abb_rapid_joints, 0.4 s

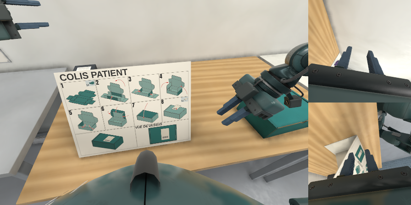R joints 89 81 -83 129 -67 74 -44, 333 -227 168, 0 46 -89, -100 0 0, 28. L joints 94 78 -76 103 110 -29 85, 569 311 383, 82 -54 -19, 25 4 97, 40. Torso joints 348. Base. Head -3 47. Camera 109 -4 476, 69 -3 -73, -5 -100 0
T_ROB_R: MoveAbsJ [89.2,81.1,-83.0,128.9,-67.4,74.4,-43.6], vmax, fine, tool0;
T_ROB_R: g_MoveTo 27.8;
T_ROB_L: MoveAbsJ [93.7,78.3,-75.9,103.1,110.4,-29.2,84.9], vmax, fine, tool0;
T_ROB_L: g_MoveTo 39.8;
Set_torso [348.2];
Set_base [0.0,0.0,0.0];
Set_head [-2.8,46.5];

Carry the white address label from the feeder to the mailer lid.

T_ROB_L: MoveAbsJ [84.7,78.2,-75.8,101.0,118.1,-22.7,72.3], vmax, fine, tool0;
Set_base [0.0,0.1,0.0];
Set_head [-2.9,46.5];
